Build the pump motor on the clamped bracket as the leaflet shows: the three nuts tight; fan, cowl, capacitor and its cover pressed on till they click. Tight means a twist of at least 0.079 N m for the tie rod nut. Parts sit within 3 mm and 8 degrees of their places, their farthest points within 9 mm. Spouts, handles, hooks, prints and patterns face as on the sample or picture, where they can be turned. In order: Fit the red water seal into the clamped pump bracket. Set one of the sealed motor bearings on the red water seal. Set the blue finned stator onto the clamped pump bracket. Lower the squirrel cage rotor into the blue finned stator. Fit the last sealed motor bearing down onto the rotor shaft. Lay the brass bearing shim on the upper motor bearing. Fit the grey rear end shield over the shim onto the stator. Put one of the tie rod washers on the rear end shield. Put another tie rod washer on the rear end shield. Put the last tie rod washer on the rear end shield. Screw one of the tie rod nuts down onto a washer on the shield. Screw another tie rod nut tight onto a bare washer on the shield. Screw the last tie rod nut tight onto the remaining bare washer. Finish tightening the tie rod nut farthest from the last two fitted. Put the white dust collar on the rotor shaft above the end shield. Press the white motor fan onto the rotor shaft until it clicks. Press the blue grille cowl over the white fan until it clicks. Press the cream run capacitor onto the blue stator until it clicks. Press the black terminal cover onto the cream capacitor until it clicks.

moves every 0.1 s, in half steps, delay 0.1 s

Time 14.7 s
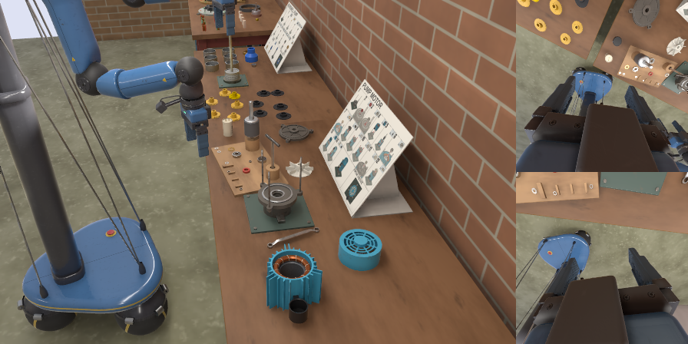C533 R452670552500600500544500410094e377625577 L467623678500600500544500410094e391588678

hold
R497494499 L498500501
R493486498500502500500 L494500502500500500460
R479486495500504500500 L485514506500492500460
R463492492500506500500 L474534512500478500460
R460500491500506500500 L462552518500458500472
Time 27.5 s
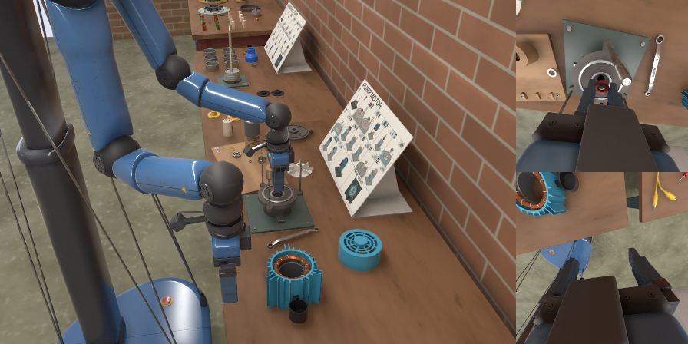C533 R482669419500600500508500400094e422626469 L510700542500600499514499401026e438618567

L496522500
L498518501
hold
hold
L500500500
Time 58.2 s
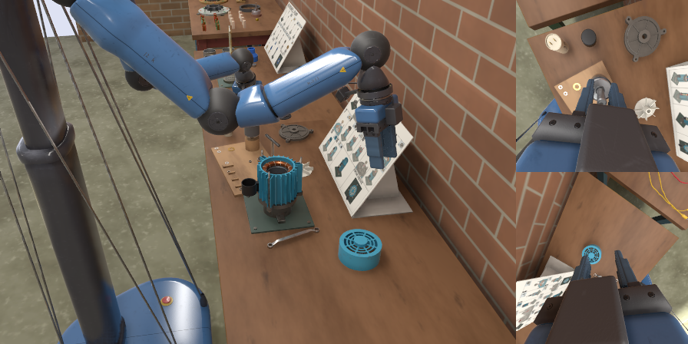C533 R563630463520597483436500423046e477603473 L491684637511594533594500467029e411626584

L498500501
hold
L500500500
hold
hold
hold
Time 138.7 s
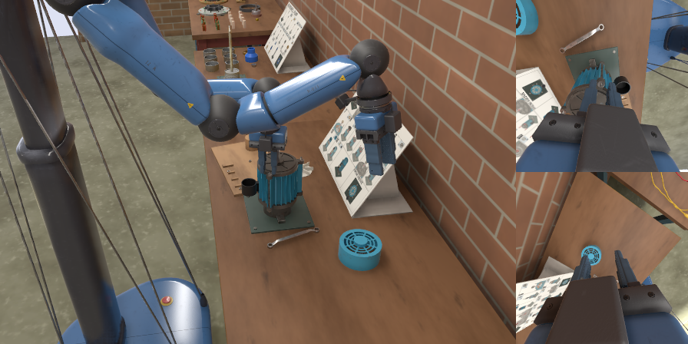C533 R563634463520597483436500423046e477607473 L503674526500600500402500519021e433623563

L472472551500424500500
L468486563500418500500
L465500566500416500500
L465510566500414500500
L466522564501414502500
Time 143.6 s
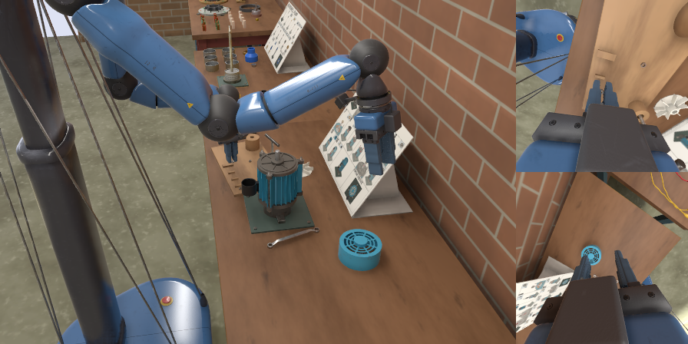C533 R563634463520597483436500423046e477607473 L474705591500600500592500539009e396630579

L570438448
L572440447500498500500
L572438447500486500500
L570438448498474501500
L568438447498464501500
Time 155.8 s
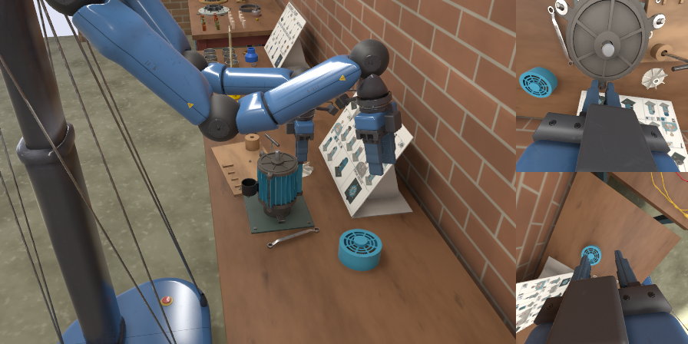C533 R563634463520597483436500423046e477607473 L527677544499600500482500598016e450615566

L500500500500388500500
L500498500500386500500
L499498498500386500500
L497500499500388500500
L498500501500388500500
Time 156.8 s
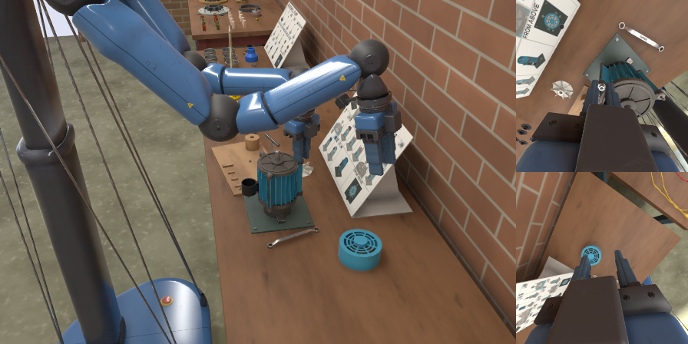C533 R563634463520597483436500423046e477607473 L527677544501600500429501429016e450615566

L498500501498386501500
L498500501500386500500
L500500500500388500500
L500498500500388500500
L500498500500386500500
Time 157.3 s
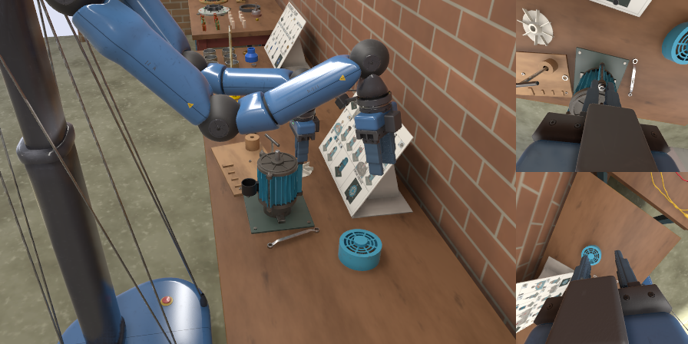C533 R563634463520597483436500423046e477607473 L527677544500600500530500404016e450615566

L500500500500386500500
L498500501498386501500
L500498500498388501500
L500498500500388500500
L500500500500386500500
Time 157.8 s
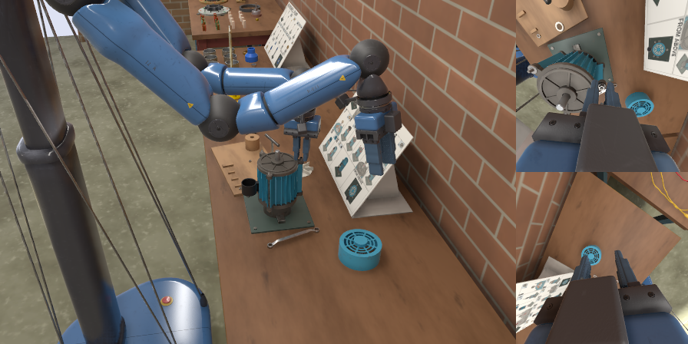C533 R563634463520597483436500423046e477607473 L527677544500600500598500482016e450615566

L498500501500394500491
L498500501500436500500
L500500500500478500500
hold
L500498500
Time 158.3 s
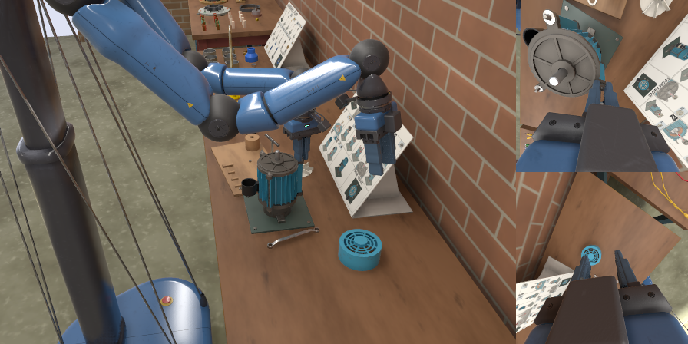C533 R563634463520597483436500423046e477607473 L527677545499600500590500543010e450615566

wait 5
L500496500
hold
hold
L500496500500548500500
L500496500500598500500
L500496500499612498500
L500496500499612498500
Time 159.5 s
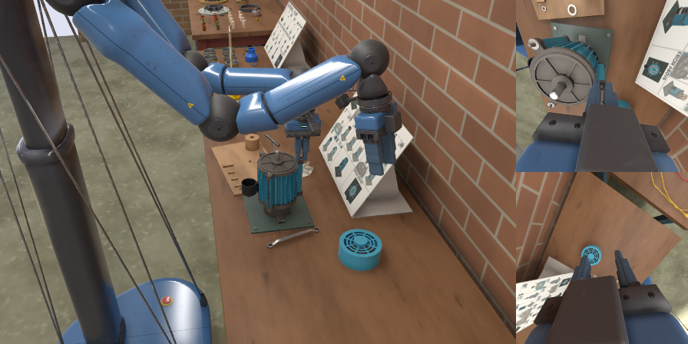C533 R563634463520597483436500423046e477607473 L527677545499600500600501496010e450615566

L500496500500612500500
L500496500502614499500
L500496500500614500500
L500496500500612500500
L500496500499614498500
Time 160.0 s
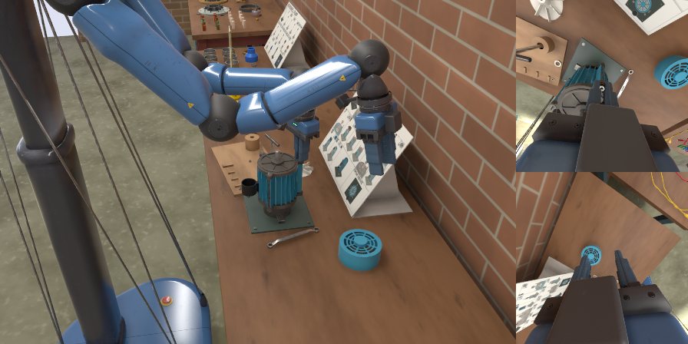C533 R563634463520597483436500423046e477607473 L527677544500600500543500410009e450615566

L500496500499614498500
L498496501500614500500
L498496501502612499500
L498496501502612499500
L498496501500614500500
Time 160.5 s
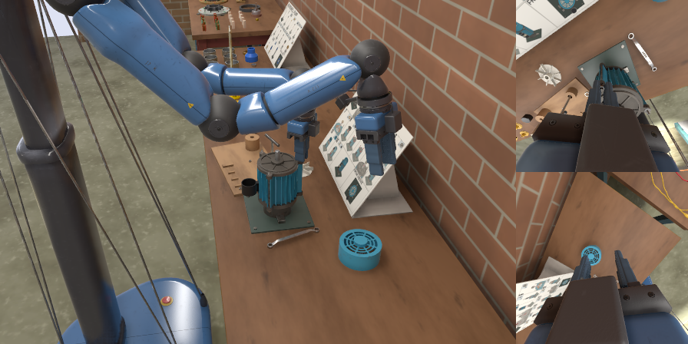C533 R563634463520597483436500423046e477607473 L527677544500600500440500420009e450615566

L498496501500614500500
L498496501500614500500
L501496502500614500500
L501496502500612500500
L501496502499612498500
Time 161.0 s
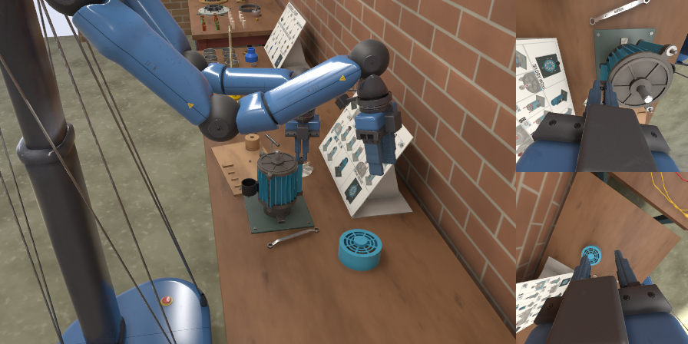C533 R563634463520597483436500423046e477607473 L527677544499600500401500516009e450615566

L501496502499614498500
L501496502501614497500
L501496502501612497500
L501496502500612500500
L501496502500606500506
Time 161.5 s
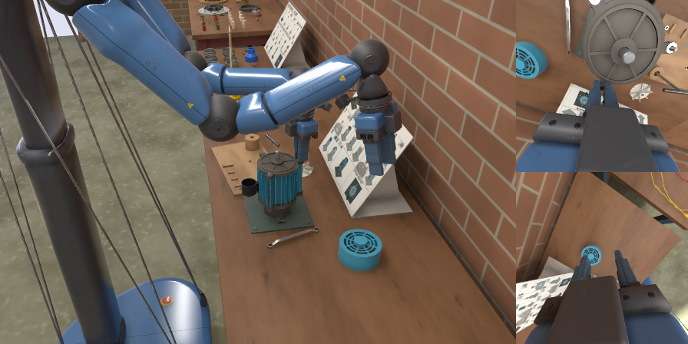C533 R563634463520597483436500423046e477607473 L527677544500600500469500595009e450615566

L500496500499566498500
hold
hold
L500498500500492500500
L498500501500454500500
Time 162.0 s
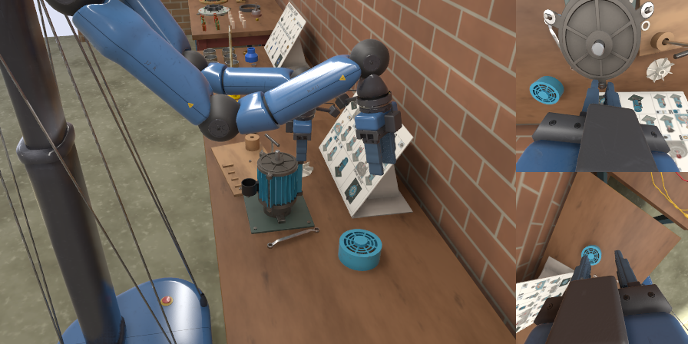C533 R563634464520597483436500423046e477607473 L527676544500600499508501600015e450615566

L500500500500412500500
L500500500500394500500
L500500500500392500500
L498500501500392500500
L498500501500392500500
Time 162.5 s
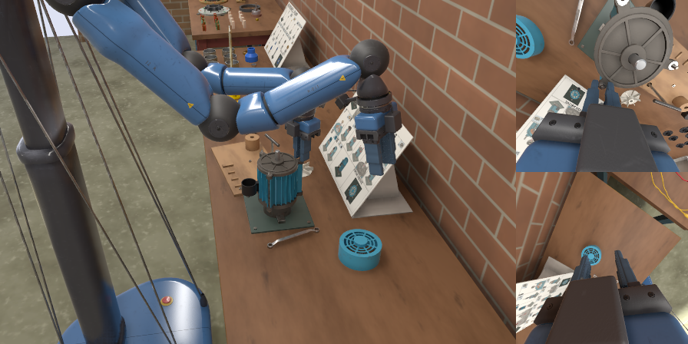C533 R563634463520597483436500423046e477607473 L527677544500600500429501570015e450615566

L498500501500392500500
L497500499501392502500
L499500498498390501500
L500498500500390500500
L501498502500392500500
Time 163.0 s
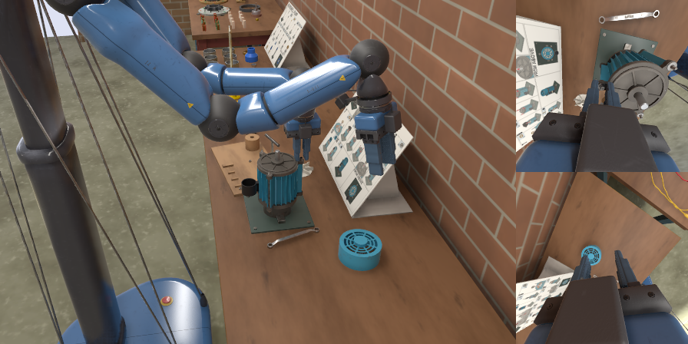C533 R563634463520597483436500423046e477607473 L527677544501600500404500473015e450615566

L500500500500392500500
L498500501500392500500
L500498500500392500500
L500498500498392501500
L500500500498390501500
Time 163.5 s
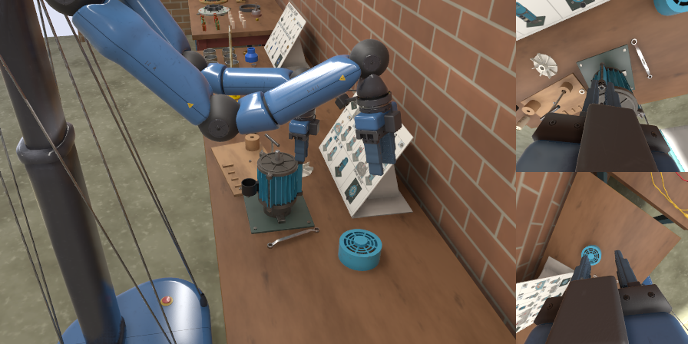C533 R563634463520597483436500423046e477607473 L527677544500600500474500403015e450615566

L500500500500390500500
L500498500500392500500
L498498501500392500500
L498500501500398500491
L500500500500438500500
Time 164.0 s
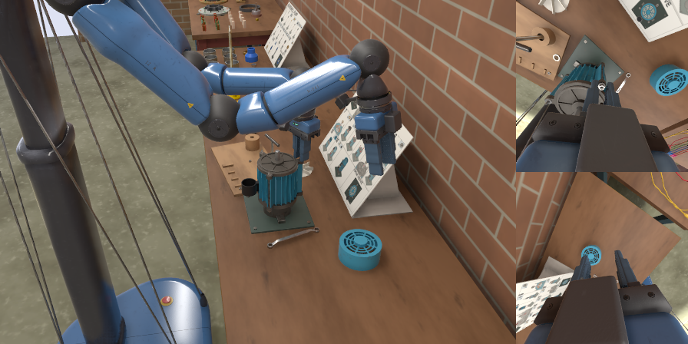C533 R563634463520597483436500423046e477607473 L527677545500600500571500429015e450615566

L500500500500480500500
hold
hold
hold
L500498500500500500497
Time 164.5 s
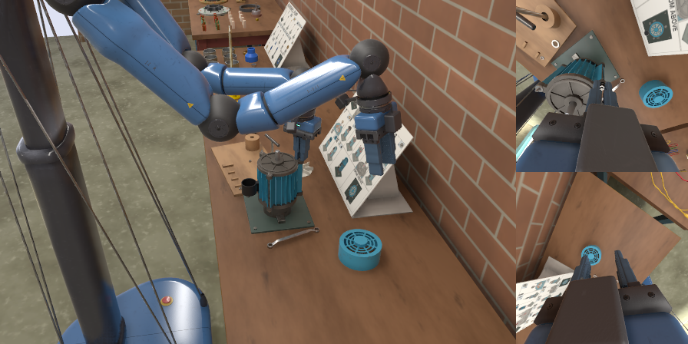C533 R563634463520597483436500423046e477607473 L527677544500600500582500443009e450615566

L500498500500508500497
L500498500500548500497
L500498500500590500497
L500498500500610500497
L500498500500612500497
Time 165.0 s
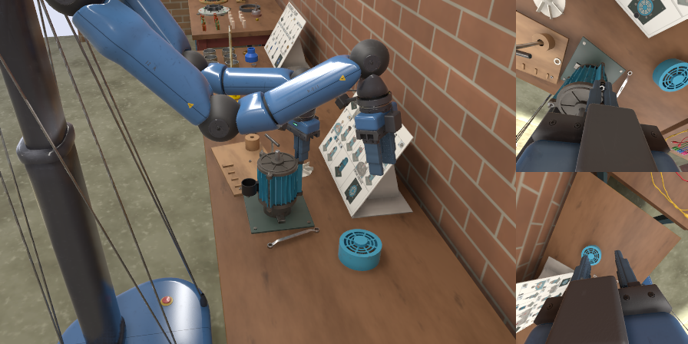C533 R563634463520597483436500423046e477607473 L527677544500600500548500412008e450615566

L500498500500612500497
L500498500500612500497
L500498500500612500497
L500498500500612500497
L500498500500612500500
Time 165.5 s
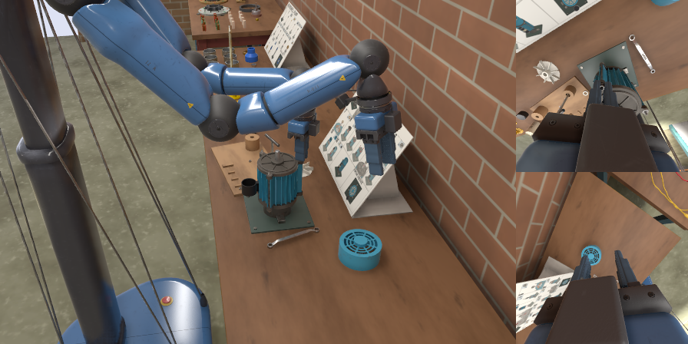C533 R563634463520597483436500423046e477607473 L527677544500600500445500417008e450615566

L500498500500612500500
L500498500499612498497
L500498500499612498500
L500498500500612500500
L500498500500614500500
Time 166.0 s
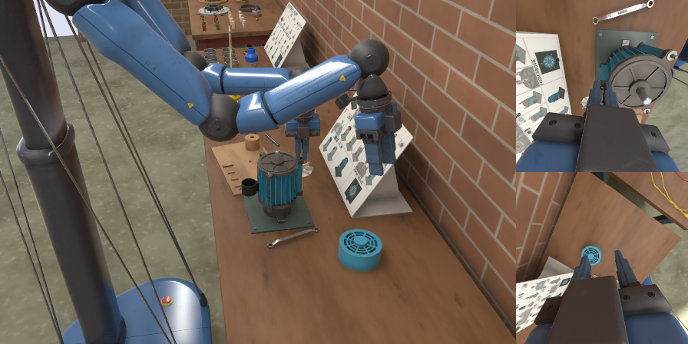C533 R563634463520597483436500423046e477607473 L527677544500600500400500510008e450615566

L500498500499614498500
L500498500499604498510
L500498500502564499507
hold
L498500501500502500500
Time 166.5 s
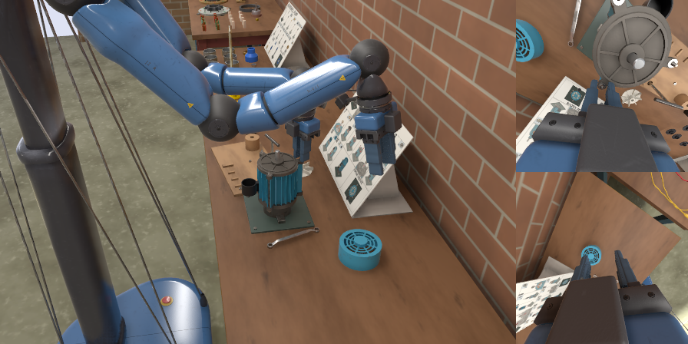C533 R563634463520597483436500423046e477607473 L527676544500600500440500580018e450615566

hold
hold
hold
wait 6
L498484501500496500500
L496470506500488500505
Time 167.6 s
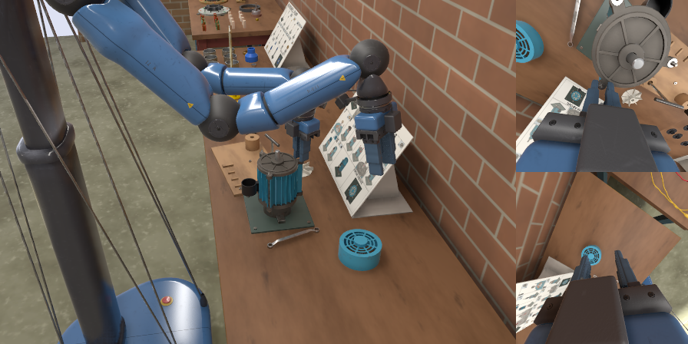C533 R563634463520597483436500423046e477607473 L527677544500600500440500580015e450615566

L487470522500470500500
L475476541500452500500
L462486559500436500500
L452496571500424500500
L448502573500420500500
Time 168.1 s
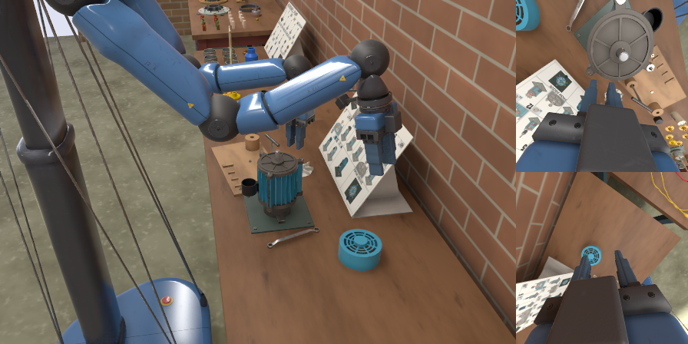C533 R563634463520597483436500423046e477607473 L522670553500600500416500554020e444619571

L447506571500418500500
L445512570501418502500
L442516567501420502500
L440518563500420500500
L439522561500420500500
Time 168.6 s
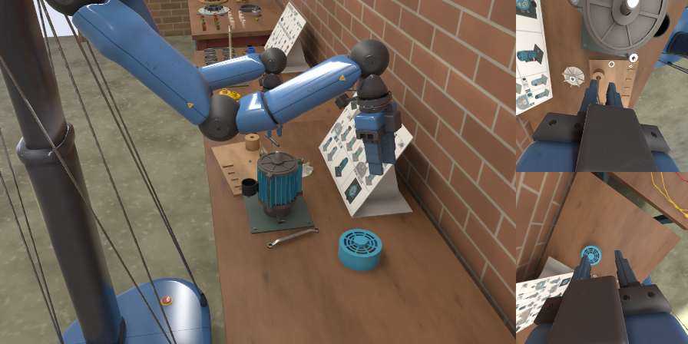C533 R563634463520597483436500423046e477607473 L506672573500600500402500478020e427626578

L441530558501420502500
L444538557501420502500
L456548559500420500500
L469556559500420500500
L479562559500418500500
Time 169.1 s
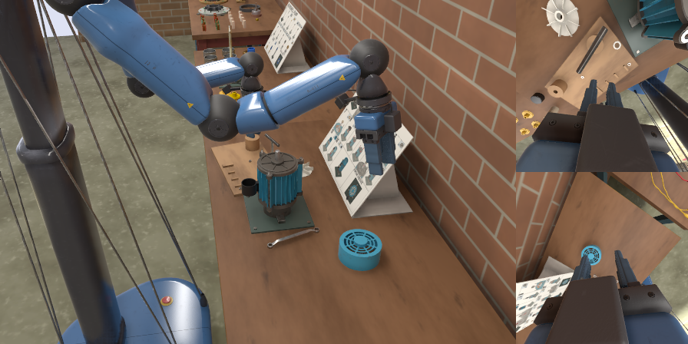C533 R563634463520597483436500423046e477607473 L491682590500600500446500416020e412630581

L486566559503418501500
L493566556503420501500
L498568552500420500500
L500568545500424500500
L500566534502432499500
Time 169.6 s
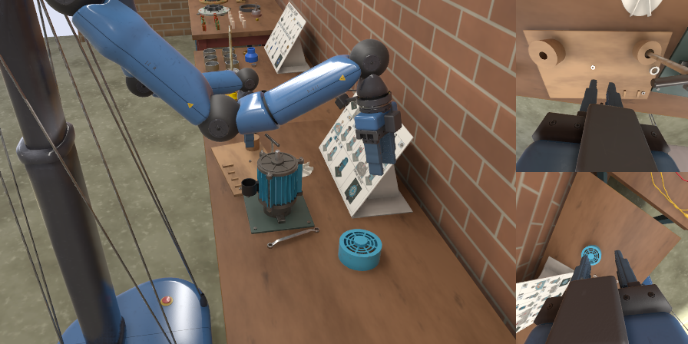C533 R563634463520597483436500423046e477607473 L488701605500600500522500402020e412630583

L499552520502454499500
L499536509502474499500
L501516502500488500500
hold
hold
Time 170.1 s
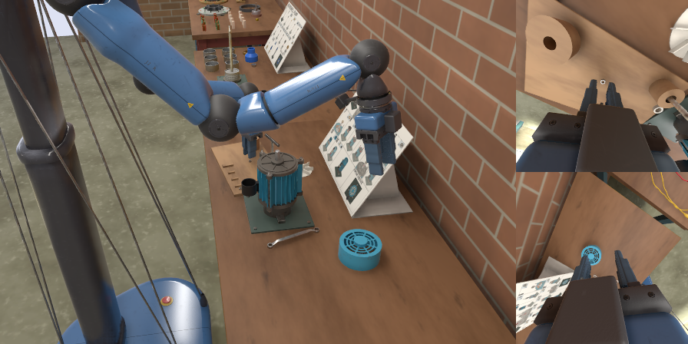C533 R563634463520597483436500423046e477607473 L488713611499600500558500418020e416629585

hold
L499514498501502497500
L499526498501504497500
L499526498
L502520499
